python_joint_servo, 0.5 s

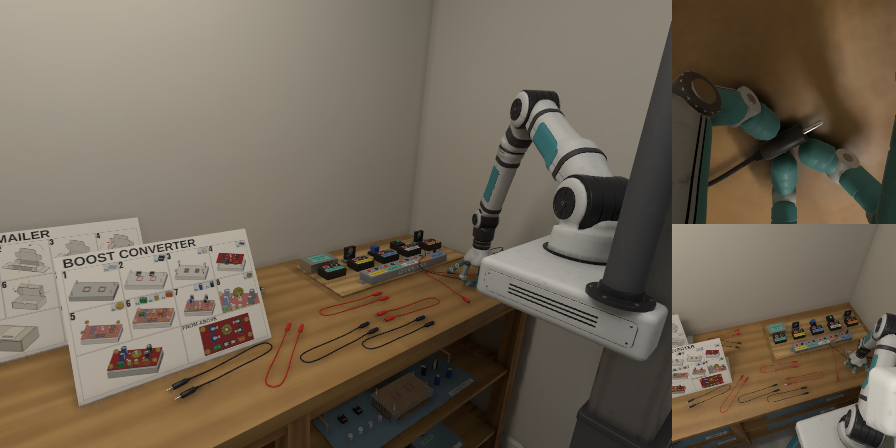R joints 37 52 106 -1 22 -143, 454 -301 -1, 1 -1 -100, -29 96 -2, 20, tips 0 -18 133, 110 -35 132, 10 14 132, -10 15 132, -112 -36 130. Torso joints 814. Base. Camera -198 864 570, 76 -59 -28, -60 -80 4
arm.servo_j([0.650, 0.901, 1.848, -0.021, 0.378, -2.495])
arm.gripper.move(0.020)
arm.move_thumb(0.000, -0.018, 0.133)
arm.move_index(0.110, -0.035, 0.132)
arm.move_middle(0.010, 0.014, 0.132)
arm.move_ring(-0.010, 0.015, 0.132)
arm.move_little(-0.112, -0.036, 0.130)
torso.move(0.814)
base.move(0.000, 0.000, 0.000)

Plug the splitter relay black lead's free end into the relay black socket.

arm.servo_j([0.649, 0.903, 1.846, -0.024, 0.378, -2.491])
arm.gripper.move(0.000)
arm.move_thumb(0.000, -0.012, 0.132)
arm.move_index(0.112, -0.036, 0.130)
arm.move_middle(0.008, 0.010, 0.132)
arm.move_ring(-0.007, 0.010, 0.132)
arm.move_little(-0.113, -0.036, 0.129)
